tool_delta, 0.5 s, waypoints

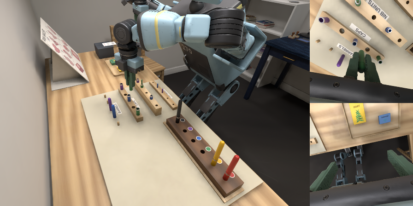R -73 289 1034, 0 100 0, -47 0 88, 110. L -93 391 611, -1 100 0, 78 1 -62, 13. Base. Camera 534, 1 63 78, 100 -2 0

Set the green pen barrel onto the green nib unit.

R500500500 L585474491500500395487 B500500500
